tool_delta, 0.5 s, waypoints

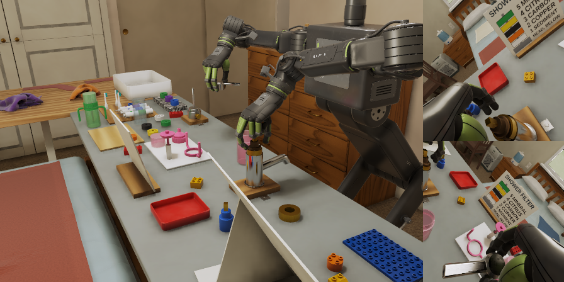R 13 323 1318, -1 100 0, -66 -1 -75, 30, tips 16 23 124, 24 68 124, 5 68 125, -10 43 56, -22 42 50. L 104 396 972, 0 100 0, 90 0 43, 53, tips 15 -13 125, 24 -80 125, 6 -81 125, -10 -40 66, -21 -39 60. Base. Camera 546, -1 37 93, 100 4 0

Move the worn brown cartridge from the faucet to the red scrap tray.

R500500500500500500485t503527492i498488496m501487495r500500500l501499501 L500498500500500500484t500492500i500509500m500510500r500500499l500500500 B500500500
